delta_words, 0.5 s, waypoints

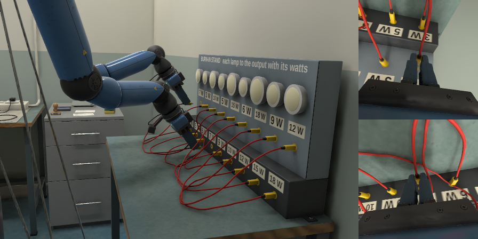R 59 315 1100, 56 81 15, -27 0 96, 11. L 32 200 1348, 56 82 15, -26 0 97, 11. Base. Camera 361, 1 20 98, 100 -3 0

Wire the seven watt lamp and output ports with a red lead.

R right 29 up 2 away 8 tipleft 1 close 11 L right 28 up 1 away 7 tipaway 0 close 11 B500500500
